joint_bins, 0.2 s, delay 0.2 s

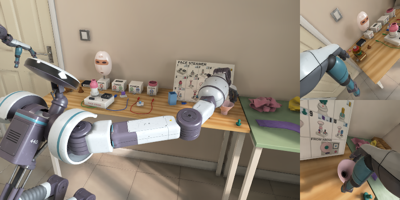R joints 141 58 -81 58 67 -72 29, 954 -684 82, 1 -1 -100, 87 -50 2, 105, tips 21 -5 153, 33 126 155, 9 115 155. L joints -33 80 132 117 102 -105 20, 447 556 275, 0 0 -100, -100 0 0, 119, tips 21 14 152, 30 -130 154, 6 -130 154. Torso joints 144. Base. Camera -417 -834 722, 79 41 -44, 47 -88 3

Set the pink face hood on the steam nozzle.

130 127 130 126 129 126 124 175 128 130 128 128 126 128 128 125 127 128 128 128 128 128 128 128 255 128 128 128 128 128 128 128 128 128 128 128 128 128
